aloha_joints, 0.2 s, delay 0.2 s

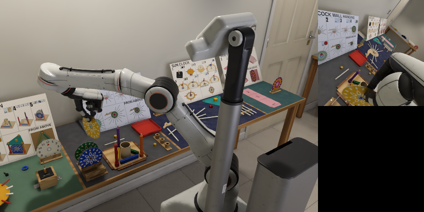R joints -43 34 59 -88 136 65, 588 296 288, 2 -8 -100, 22 -97 8, 0, tips 21 57 176, 23 75 178, 9 64 89, -14 60 80, -31 59 73. Torso joints 463. Base. Camera -440 625 923, 73 -49 -48, -55 -84 2
[-0.749, 0.599, 1.028, -1.533, 2.372, 1.128, 0.00, 0.021, 0.057, 0.176, 0.023, 0.075, 0.178, 0.009, 0.064, 0.089, -0.014, 0.060, 0.080, -0.031, 0.059, 0.073, 0.463, 0.000, 0.000, 0.000]

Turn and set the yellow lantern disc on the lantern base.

[-0.660, 0.765, 0.863, -1.666, 2.633, 1.104, 0.00, 0.022, 0.066, 0.173, 0.025, 0.066, 0.175, 0.009, 0.064, 0.089, -0.014, 0.060, 0.079, -0.030, 0.059, 0.073, 0.463, 0.000, 0.000, 0.000]
